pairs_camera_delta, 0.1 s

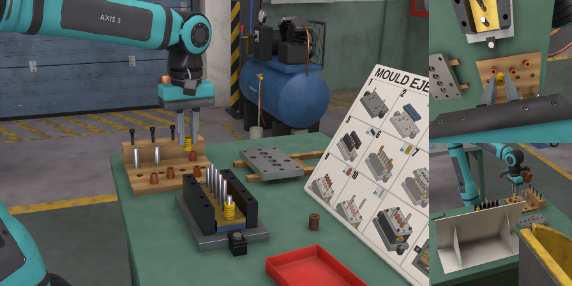R -59 -10 991, 0 94 35, -93 13 -35, 18. Camera 431, -1 -94 -34

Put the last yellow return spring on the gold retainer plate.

position x=+26 y=+5 z=-58 rotation rx=-0.9 ry=+2.5 rz=+0.5 grip=-18
